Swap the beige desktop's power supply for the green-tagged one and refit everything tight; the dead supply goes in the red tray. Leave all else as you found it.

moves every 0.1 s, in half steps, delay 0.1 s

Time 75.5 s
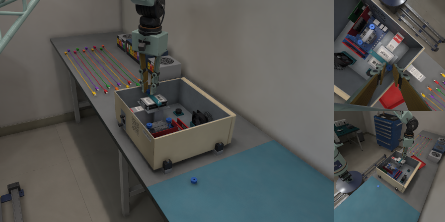C532 R487637521500600501416500554028e447489429

R500498500499580502500
R500500500499580502500
R500500500500580500500
R500500500500580500500
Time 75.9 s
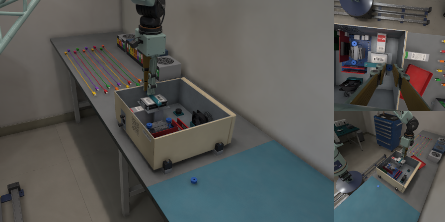C532 R487637521500600500462499592028e447489429

R500500500500580500500
R500500500500580500500
R500500500500580500500
R500500500500580500500
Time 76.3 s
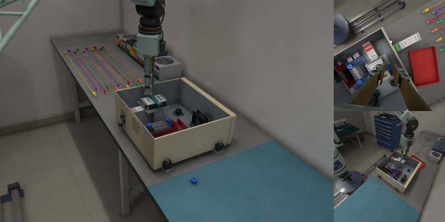C532 R487637521500600500521500598028e447489429

R500500500499578502500
R500500500499578502500
R500500500500580500500
R500500500500580500500
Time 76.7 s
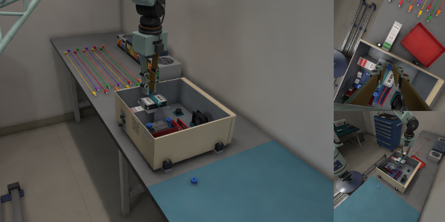C532 R487637521500600500573500569028e447489429

R500500500500580500500
R500500500500580500500
R500500500500580500500
R500500500500576500489
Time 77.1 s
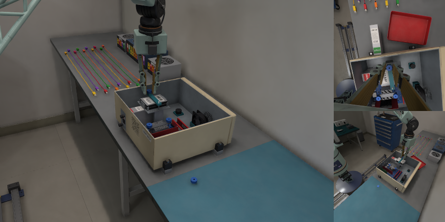C532 R487637521500600500599500515028e447489429

R500500500500526500500
R500500500500462500500
R500500500500426500500
R500500500500418500500
